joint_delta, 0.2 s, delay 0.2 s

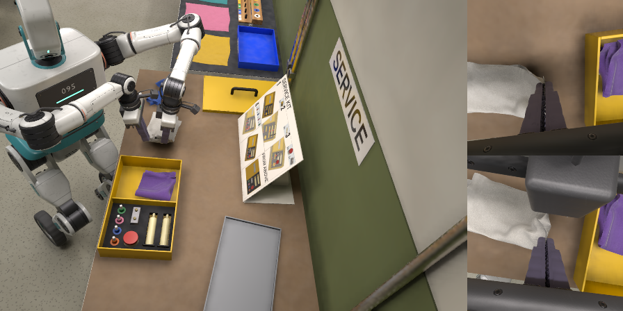R joints 110 -7 -93 97 -82 76 -118, 330 152 79, 15 16 -98, 68 -74 -2, 2. L joints 121 50 -115 115 -65 81 100, 380 201 71, -11 -8 -99, 67 -74 -2, 3. Torso joints 239. Base. Camera 1080 -416 1131, -34 54 -77, 75 65 13

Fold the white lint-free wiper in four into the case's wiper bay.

R533481538469532538495498 L539525529494539551486498
